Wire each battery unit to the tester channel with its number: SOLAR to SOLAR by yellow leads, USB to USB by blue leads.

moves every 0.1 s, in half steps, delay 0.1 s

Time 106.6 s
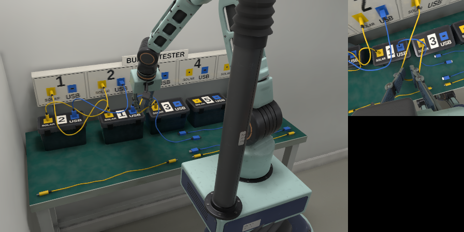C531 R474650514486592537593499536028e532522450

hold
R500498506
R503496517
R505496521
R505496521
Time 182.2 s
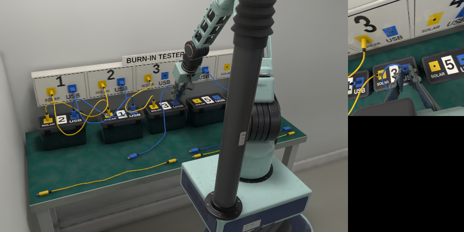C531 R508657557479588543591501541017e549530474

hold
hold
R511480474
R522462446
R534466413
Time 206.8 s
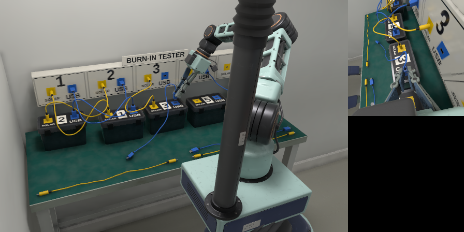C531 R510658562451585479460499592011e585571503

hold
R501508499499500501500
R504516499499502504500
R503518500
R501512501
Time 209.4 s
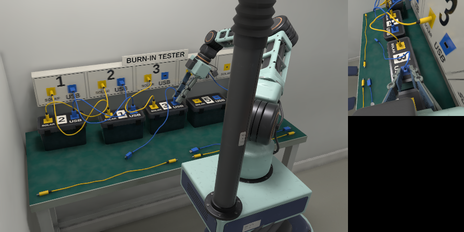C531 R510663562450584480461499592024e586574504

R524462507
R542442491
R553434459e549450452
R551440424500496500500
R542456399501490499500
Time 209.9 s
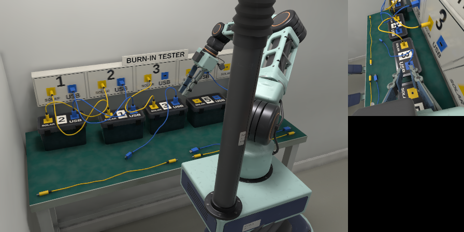C531 R518652559450584480461499592024e591567498

R515476384503482494503
R485494377504474493500
R455510382506470491500
R436520394506470491500
R422526397504468490500
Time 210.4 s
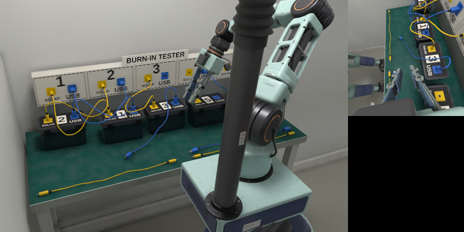C531 R520647530457587476446497584027e597550482

R419530402504470490500
R418534410506470491500
R415542418507470493500
R411554431507470493500
R406564442506472491500
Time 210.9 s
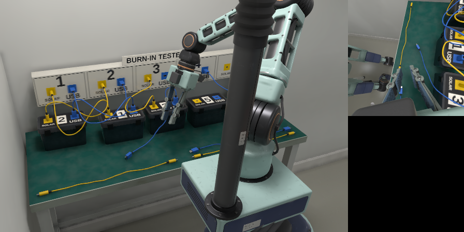C531 R498656504473592471425498566027e581545486

R403570456504478493500
R403574471503486497500e401552554
R415574496503494500500
R430568527
R450556543
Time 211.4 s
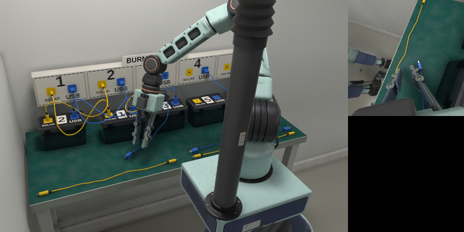C531 R473675494483594470414501551027e553556500

R468542544
R484524534
R495510517
R499500504501500501500
hold
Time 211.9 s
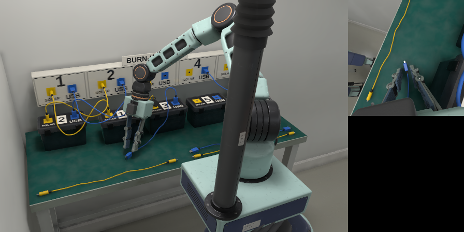C531 R465685503483594471414501551027e545567506

hold
hold
R497506489522502485500
R493512479542502471500
R488516478541502475500
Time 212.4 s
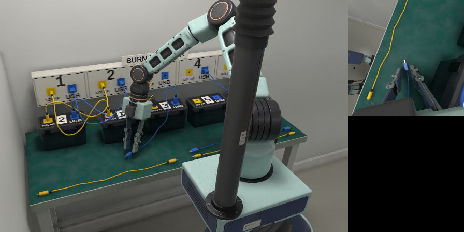C531 R464686501489597481415500552027e541563504

R496520490525502485500
R506516497510500493500
R508506494
R513498493
R514494491
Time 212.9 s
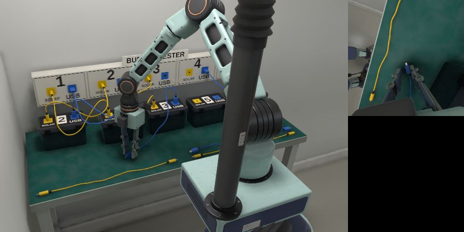C531 R464689498498600496415500553027e524554493

R514496491
R515500490
R517502491
R515504490
R513504493
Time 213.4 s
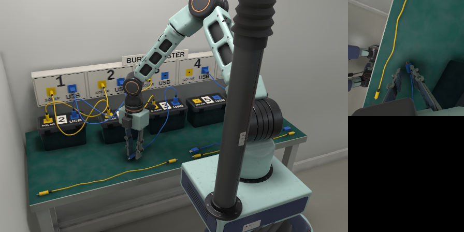C531 R468688496498600496415500553027e526552492

R508502494499500501506
R504492504489504509500
R502482513475508517500
R502482521464510526500
R498488526460510530500
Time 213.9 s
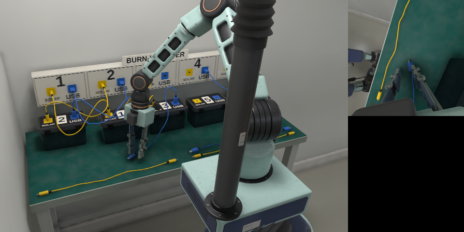C531 R470687496492599488417500555033e535553496

R498494528458512532500
R498496528461512529500
R499498518476506519500
hold
hold
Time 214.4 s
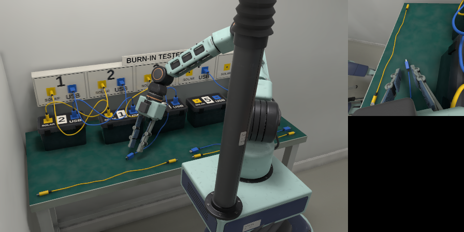C531 R470685503467585459422500562033e562575510

hold
R500500500
hold
R500500500499504501494
R497504500493514504500
R496508501489524509500
R493514499489524512500
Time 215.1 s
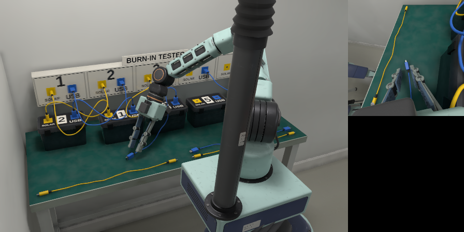C531 R470685503464584458424500565027e563576510

R490518490492516509500
R490518490
R491518492
R493512496500502500500
R496510496
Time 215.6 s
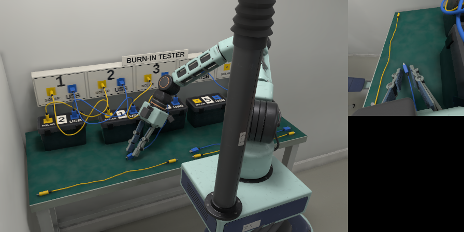C531 R468690501455579459433500574027e567582512

R497506497500500500500
R499502499
hold
R501498501500500500473
hold
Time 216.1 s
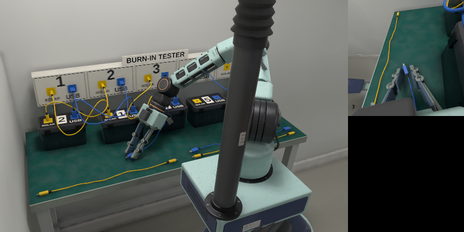C531 R467691500454579459433501575027e567583512

hold
hold
hold
hold
hold
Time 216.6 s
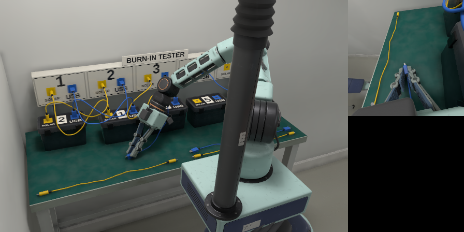C531 R467691501454579459433501575011e567583512

hold
R514478486
R531450471
R543418472
R548398485497500500500e563436458
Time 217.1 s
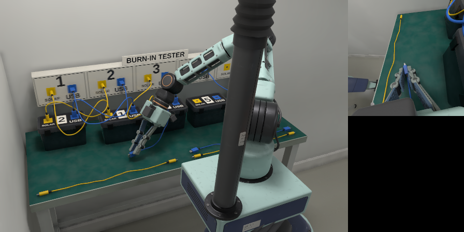C531 R471684497454579459434500575011e570578510

R551390502490506502500
R554386519479514505500
R553400532463526509500
R553418543452536512500
R555428550444542515500
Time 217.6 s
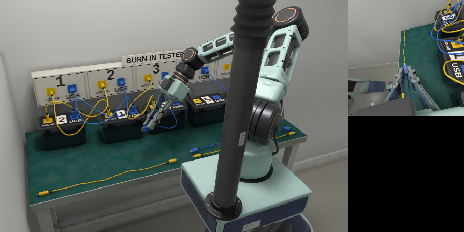C531 R485656501445569454446513583011e590566498

R555438550444544515500
R556442557444546515500
R556448557445544514500
R555454561445544514500
R552458564445544514500
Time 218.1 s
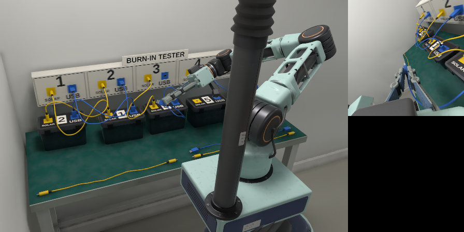C531 R500640515418537455478551583011e611576489

R548464571445544514500
R542472577445546514500
R531482583445546514500
R519496585448544514500
R509510589446546512500
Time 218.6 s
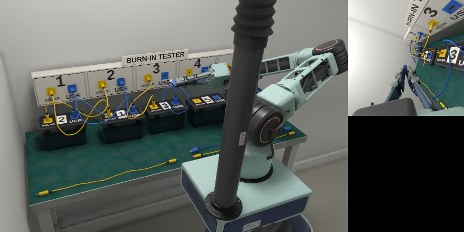C531 R511632535402509482499586552011e621584482

R499520588446546512500
R489528586449544512500
R483536587451542511500
R479544582462532508500
R473548574479520505500
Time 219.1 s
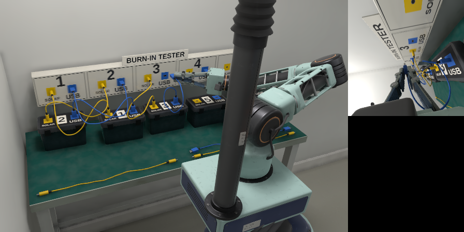C531 R509639559402499520500600506011e623595483

R474542558490510502500
R479530536
R490514516
R496506504
hold
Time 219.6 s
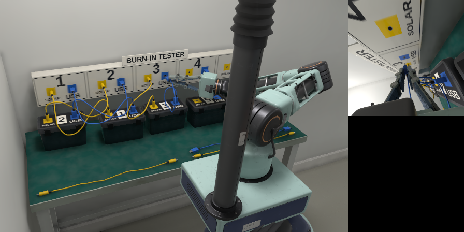C531 R504647570403499526499600499011e617604491

hold
R496502510
R493504519500498500500
R495506520
R496504516
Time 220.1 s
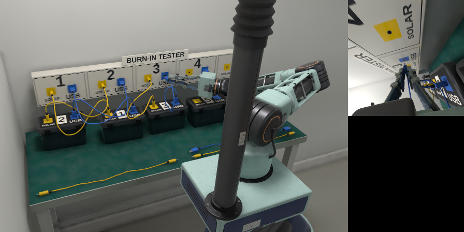C531 R503648572403499525499600499011e615604492

R497502511
R496500510
R496500510
R495500511
R495500514
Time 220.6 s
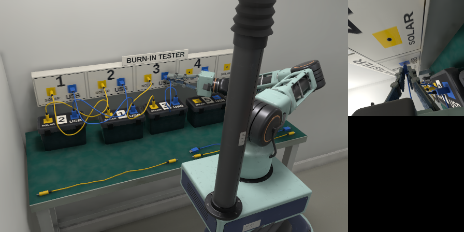C531 R502648575403499525499600499011e613605494

R493500519
R489500523
R486500529
R485502533
R484502537
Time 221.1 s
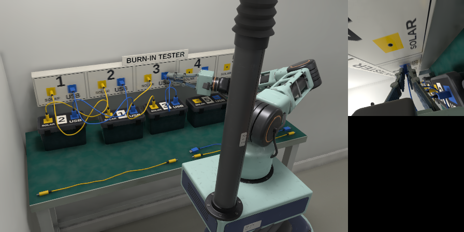C531 R502648577403499523499600499011e610605497

R484502537497506500500
R497506506499500499500
hold
R499506504500502500500
R497506506
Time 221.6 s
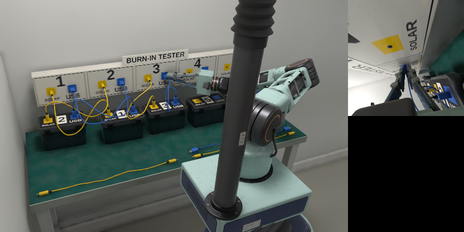C531 R502648578402499521498600499011e609605498

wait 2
R499504504
R499504501
R500502500
hold
R503502497
R501502496
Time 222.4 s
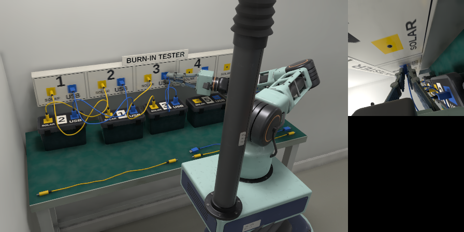C531 R502648577402498522498600499011e609606497

R503502494
hold
hold
R503502494499498499513
hold
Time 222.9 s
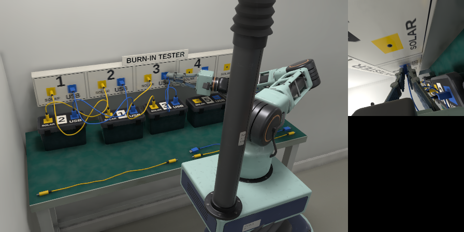C531 R502648577403499522498600499011e610605497

R503502497
hold
R507498498
R528498491
R552490481
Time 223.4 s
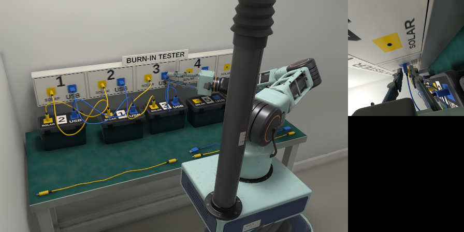C531 R503648576402499522499600499024e610605497

R566468463
R567450445493500496500
R562440430476496488500
R555446420459492480503
R551466416447492474500
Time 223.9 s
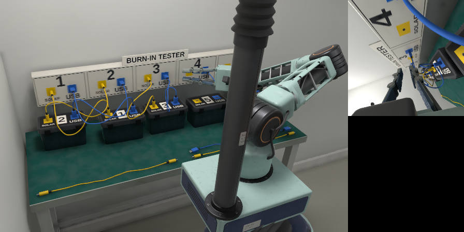C531 R519639565402505522503600491024e621589484

R549488411441492471500
R548504413439490471500
R545516413437490470500
R541530417439490471500
R538544423439490471500
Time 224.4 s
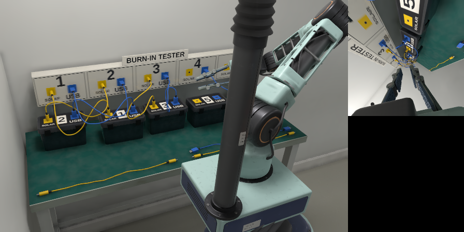C531 R534637540408540502531574440027e611554473

R533562437437490470500
R526578450437490470500
R519594463439490469500e467548577
R511604472443490470500e470568583
R502614472454492475500
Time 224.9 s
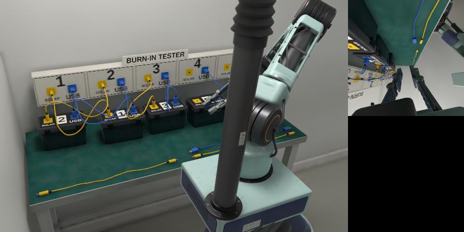C531 R541653526421554471548526416027e600554484

R494614469470496485500
R481602468487498493500
R473586471
R471564478
R479542485
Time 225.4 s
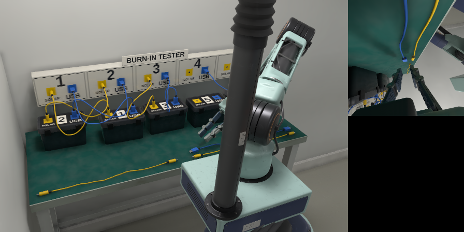C531 R538682518429554455553499415027e596573499

R489520492
hold
hold
hold
hold
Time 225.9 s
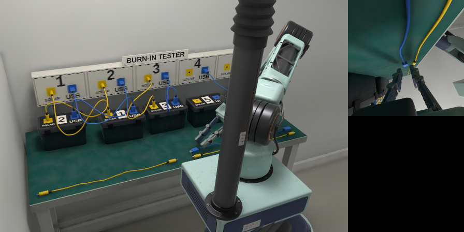C531 R535687516429555455553499415027e596576500

R494508497
R489518492
R483522489
R481520488
R484516490
R490510493
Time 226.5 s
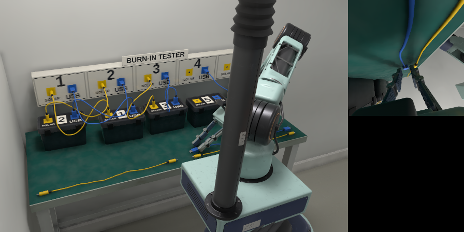C531 R532691514429555455553499415027e595579501

R494506497
hold
hold
R497504497500500500473
hold
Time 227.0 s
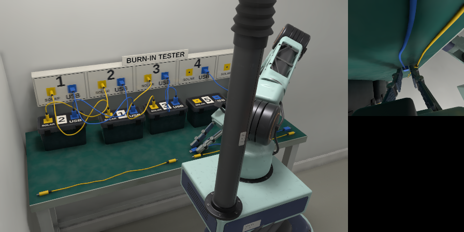C531 R531693514429555456553500415027e595579502

hold
hold
hold
hold
hold
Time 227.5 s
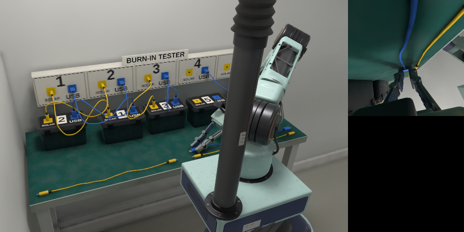C531 R531693514429555456553500415017e595579502

hold
R506476491
R512446481
R525422474501500499500e515430459
R535410472504496499500
R534408491518486495500
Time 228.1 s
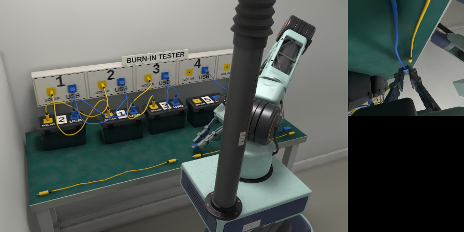C531 R533685511429555456553500415017e597569496

R530412512535474489500
R532430528546464484500
R537452536551462482500
R540468539551464482500
R543474539549464484500
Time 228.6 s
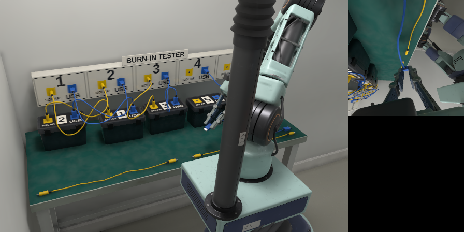C531 R543662514447576464572519434017e589544481

R543476539552464483500
R545480540552464483500
R545484540551464482500
R545486543552464481500
R539490546553464482500
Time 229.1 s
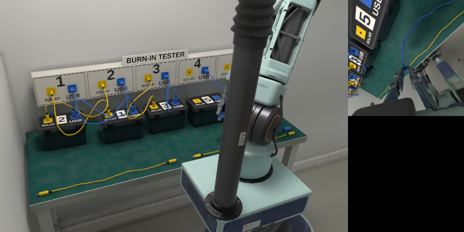C531 R554657523466593488591529470017e582531466

R533492549552464483500
R529494556552464483500
R522496560553464482500
R514500566553464482500
R506504578549466484500
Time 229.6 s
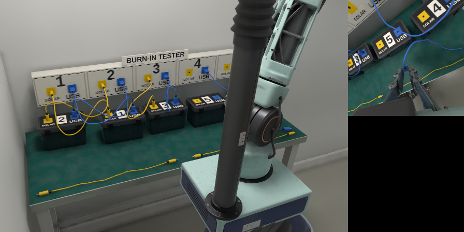C531 R563654539480593530597514520017e583526456

R492508595535476489500
R478512609521488495500
R468514602508496497500
R468512585
R474508561501500499500
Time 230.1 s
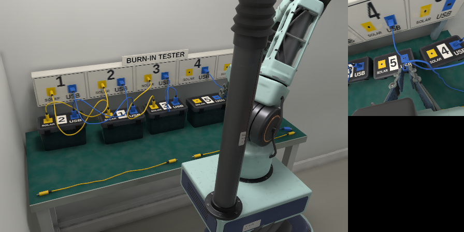C531 R561656562480584551592498540017e587534469

R482508541
R490504521
hold
hold
hold
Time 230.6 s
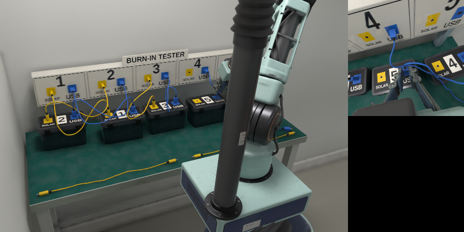C531 R555658574480584551592497540017e583538477

hold
hold
R503504500
R504508499501500501500
R504510499
R501510499
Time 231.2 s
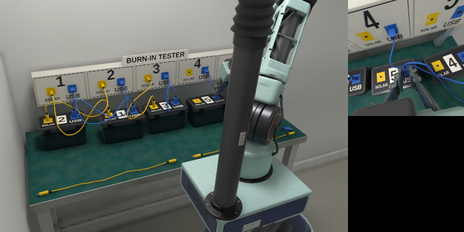C531 R556659574480583552592497540017e583538477

R499512501
R500514500
R500514500
R500518500
R500522500
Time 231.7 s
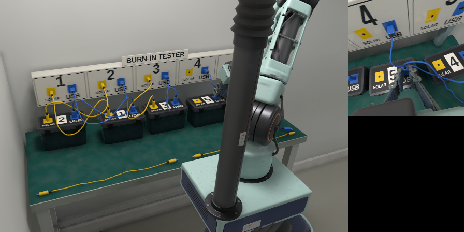C531 R556661574480583552592497540017e584540478

R500528500
R500532500
R500536500
hold
hold
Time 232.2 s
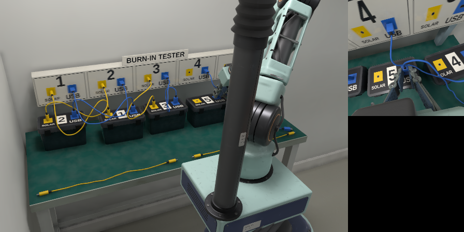C531 R556663574479582554591497540017e586541480

R500516500
R500506500
R500498500
R500494500
hold
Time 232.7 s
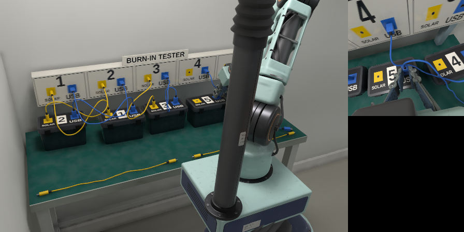C531 R556663574479583552592497540017e585540479

hold
R501494499500500500513
hold
hold
hold
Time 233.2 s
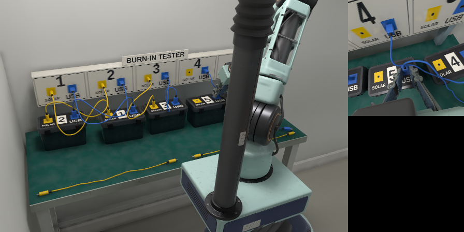C531 R556662574480583552592497540028e584540479

R503490489
R511468469
R524454446494500497500
R531454427484500493500
R531462424477500492500
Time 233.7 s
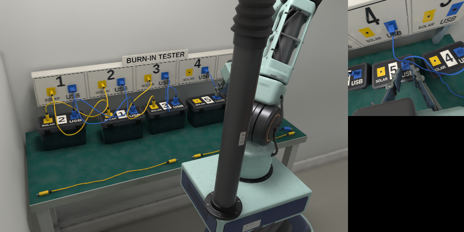C531 R559656567481584551592497540030e585535472

R526476433479500493500
R519486454486500495500
R508494477
R501500496497500500500
R500502500497500500500
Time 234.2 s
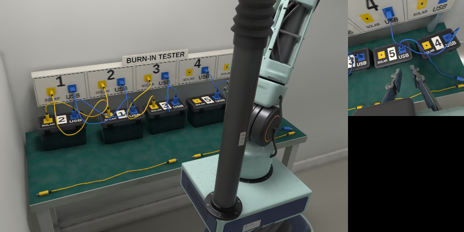C531 R565649553486591539592497540030e580527461

hold
hold
R525508483500506500500
R553514465501516499500
R569516463504538499500
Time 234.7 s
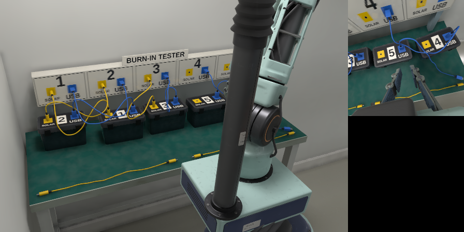C531 R567650552487592538592497539030e580527460

R567516473504558499500
R561514483503562497500e439488508
R556510490504560496500e434492517
R555508495504560496500e428496525
R554506499504560496500e426502534
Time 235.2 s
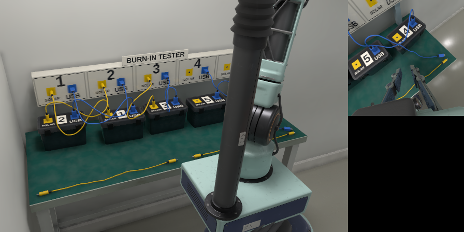C531 R584654545507590543600496493030e570524459

R554506502503558494500e426510540
R559506505503562494500e420520548
R564504509506568494500e419530555
R564504512506568494500e427536558
R565506510506570494500e439544563
